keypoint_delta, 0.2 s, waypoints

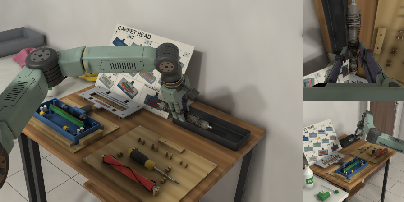R 130 590 1002, 28 90 33, -59 43 -68, 31. Base. Camera 706, 2 48 87, 100 -4 0

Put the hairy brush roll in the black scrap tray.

R553500528496504494508496507 B500500500
